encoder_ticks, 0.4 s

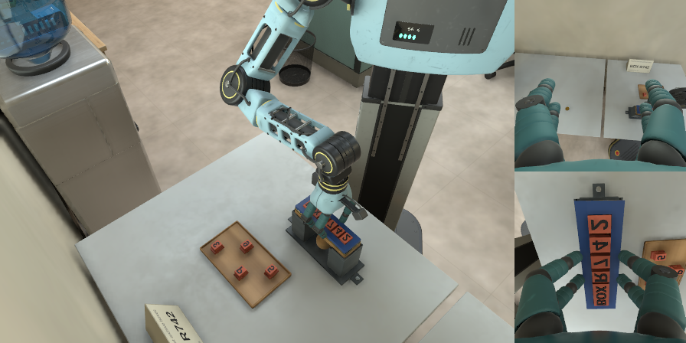R joints 14 36 -46 118 35 -99 91, 344 -145 123, 0 0 -100, 79 -61 0, 44, tips 18 -30 130, 19 31 131, -19 31 131, -19 -30 130. L joints 64 64 -27 135 -98 81 -58, 449 158 555, 66 -44 -61, -54 -84 1, 112, tips 19 66 131, 19 -66 131, -19 -66 131, -19 66 131. Torso joints 792. Base. Camera 863 -133 882, -63 -20 -75, -25 97 -6
2209,2455,1524,3392,2448,923,3086,44,18,-30,130,19,31,131,-19,31,131,-19,-30,130,2778,2777,1740,3586,933,2966,1387,112,19,66,131,19,-66,131,-19,-66,131,-19,66,131,792,0,0,2048

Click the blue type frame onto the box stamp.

2203,2451,1517,3369,2436,945,3078,29,18,-16,127,19,10,126,-19,11,126,-19,-11,125,2778,2776,1738,3584,931,2965,1386,112,19,66,131,19,-66,131,-19,-66,131,-19,66,131,792,0,0,2048
